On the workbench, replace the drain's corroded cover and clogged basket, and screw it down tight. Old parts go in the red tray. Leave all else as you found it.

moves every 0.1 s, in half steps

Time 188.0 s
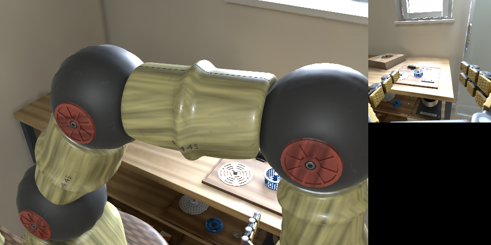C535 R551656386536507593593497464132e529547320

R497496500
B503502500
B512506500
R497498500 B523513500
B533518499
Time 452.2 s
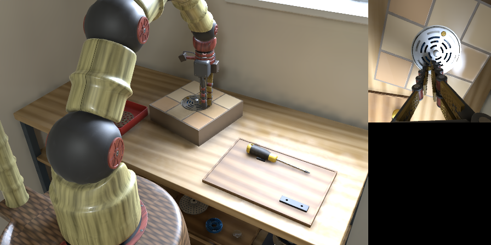C535 R513687552500600499533501594006e486554472

R500488497
R503482492500496500500
R511470481500484497500
R523464465495466494500
R538474449490440490500
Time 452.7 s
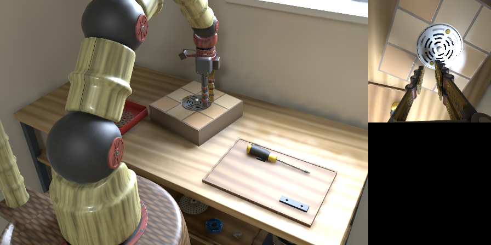C535 R514683550502600499526501597025e486549470

R546488437484420488500
R546498437480410487500
R543498442477408488500
R538498446473408490500
R535496449470408490500
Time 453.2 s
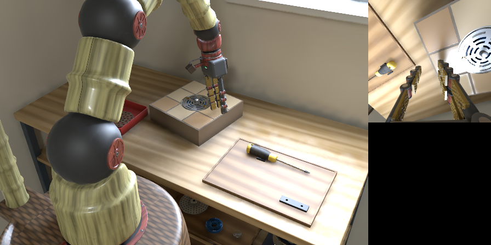C535 R525681536515598489456516588040e486545466

R534496451468408493500
R534496451464410495500
R537496450461412496500
R536496452458414499500
R536496452456416502500
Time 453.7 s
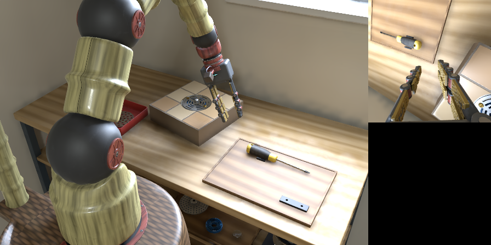C535 R534681524532592479410536523040e486544466

R535498449453416503500
R536498447450418503500
R539498444448420506500
R543504442447424508500
R540514445450432508500
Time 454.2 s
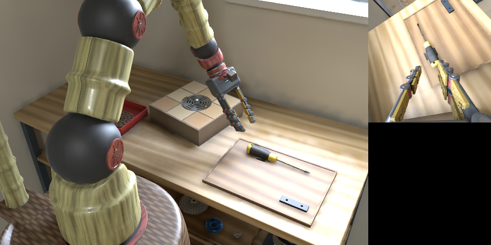C535 R544681510547582469425519437040e487545466

R530528455458446506500
R519530471469464505500
R508520486
R502504497496496499500
R500496497
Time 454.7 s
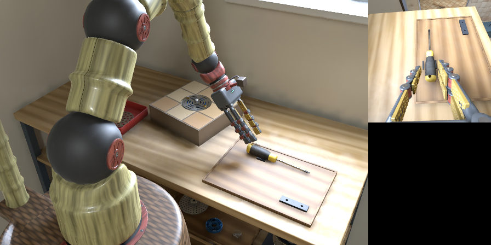C535 R549687504553577465445500416040e489550468

hold
hold
hold
hold
hold
R514510488502500501510
